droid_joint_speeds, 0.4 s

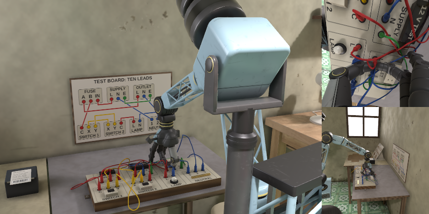R joints 15 11 11 110 -3 61 -2, 606 -58 887, -2 -1 -100, 100 -2 -2, 4, tips 0 -16 159, 30 96 176, 0 12 161, -30 95 176. Torso joints 239. Camera -469 645 1519, 82 -51 -27, -53 -85 0

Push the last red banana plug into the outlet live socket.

[0.00, 0.01, 0.00, 0.01, 0.00, -0.02, 0.00, 1.00, 0.000, 0.000, 0.000, 0.000, 0.000, 0.000, 0.000, 0.000, 0.000, 0.000, 0.000, 0.000, 0.000]
